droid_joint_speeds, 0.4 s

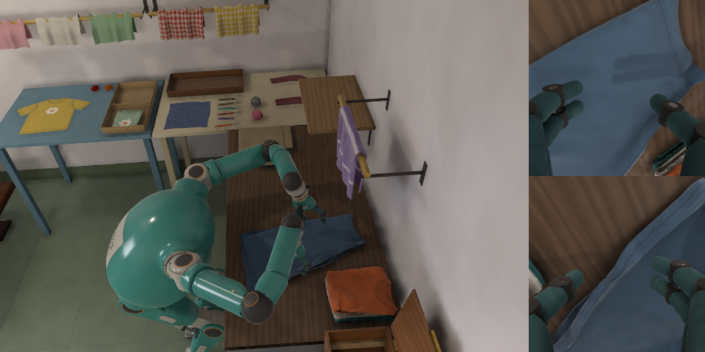R joints 134 76 -75 115 110 -95 -84, 464 -172 859, 0 -1 -100, -91 42 0, 70, tips 0 -44 146, 12 43 147, -12 42 147. L joints 127 50 -62 102 -100 101 53, 566 44 870, 35 1 -94, 85 -42 32, 70, tips 0 44 146, 12 -43 147, -12 -43 147. Torso joints 254. Base. Camera 386 -1122 2170, 0 74 -67, 100 -4 -5

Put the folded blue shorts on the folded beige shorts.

[-0.03, -0.18, 0.01, -0.12, -0.07, 0.01, -0.47, 0.44, 0.000, 0.000, 0.000, 0.000, 0.000, 0.000, 0.000, 0.000, 0.000, 0.14, 0.16, -0.18, 0.11, 0.47, -0.05, 0.58, 0.44, 0.000, 0.000, 0.000, 0.000, 0.000, 0.000, 0.000, 0.000, 0.000, -0.001, 0.000, 0.000, 0.000]
